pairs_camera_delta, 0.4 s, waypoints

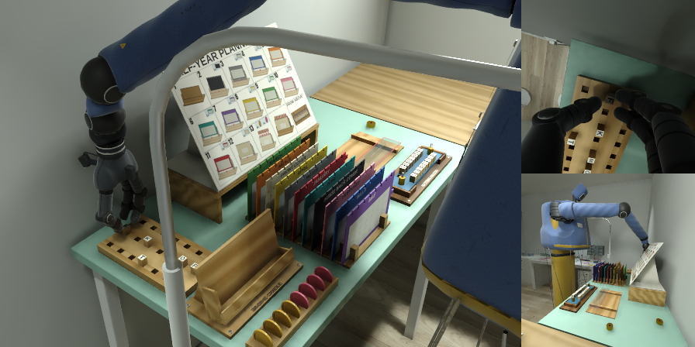R -312 103 1268, 0 83 56, 42 -51 76, 20, tips 0 -22 177, 15 20 178, -15 20 178. Base. Camera 856, 0 -83 -56

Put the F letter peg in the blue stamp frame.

position x=+0 y=+11 z=+8 rotation rx=-0.1 ry=-0.4 rz=-0.3 grip=-1 thumb thumb_x=+0 thumb_y=+0 thumb_z=+0 index index_x=+0 index_y=+0 index_z=+0 middle middle_x=+0 middle_y=+0 middle_z=+0 | base forward=+0 left=+0 turn_left=+0.0
